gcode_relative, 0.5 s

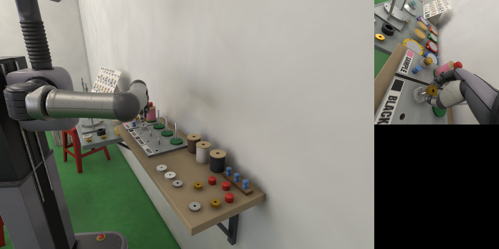R 349 226 68, 0 0 -100, 8 100 0, 21, tips 12 22 105, 20 55 105, 6 55 105, -8 36 47. Base. Camera 491 -835 462, 7 92 -38, 100 -7 -1

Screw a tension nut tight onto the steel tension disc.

G91 G1 X0.4 Y-1.2 Z-0.7 A0.0 B0.0 C0.0 S5.4
M100 (thumb) -0.1 2.5 -1.0
M100 (index) 0.0 -0.8 -0.2
